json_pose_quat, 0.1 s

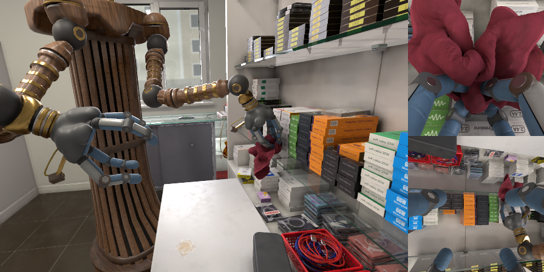R 730 -391 1114, 44 76 -47, -44 64 63, 109, tips 0 -65 179, 64 0 179, 0 64 179, -64 0 179. L 838 178 1016, 38 37 -85, -92 8 -37, 15, tips 0 17 178, 21 -1 179, 1 -17 180, -19 2 179. Camera 1159 -672 1273, -61 75 -24, 78 62 -4
{"right": {"position": [0.730, -0.391, 1.114], "rotation": [0.313, -0.111, 0.850, 0.409], "gripper": 0.109, "thumb": [0.000, -0.065, 0.179], "index": [0.064, 0.000, 0.179], "middle": [0.000, 0.064, 0.179], "ring": [-0.064, 0.000, 0.179]}, "left": {"position": [0.838, 0.178, 1.016], "rotation": [0.275, -0.677, 0.682, 0.000], "gripper": 0.015, "thumb": [0.000, 0.017, 0.178], "index": [0.021, -0.001, 0.179], "middle": [0.001, -0.017, 0.180], "ring": [-0.019, 0.002, 0.179]}}

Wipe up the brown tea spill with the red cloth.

{"right": {"position": [0.729, -0.391, 1.114], "gripper": 0.110, "index": [0.065, 0.000, 0.179], "middle": [0.000, 0.065, 0.179], "ring": [-0.065, 0.000, 0.179]}, "left": {"position": [0.820, 0.197, 1.015], "rotation": [0.276, -0.677, 0.682, 0.002], "gripper": 0.001, "thumb": [0.000, 0.010, 0.174], "index": [0.008, 0.000, 0.173], "middle": [0.000, -0.002, 0.172], "ring": [-0.006, 0.000, 0.172]}}
